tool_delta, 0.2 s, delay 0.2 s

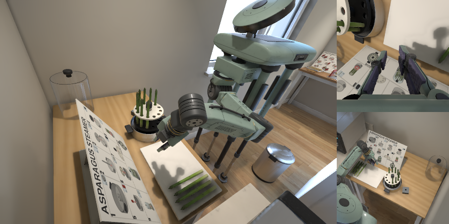R 23 441 400, -27 90 34, 66 43 -62, 27. Base. Camera 1423, 7 59 81, 99 -12 0

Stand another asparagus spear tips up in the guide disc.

R489530501473511590500
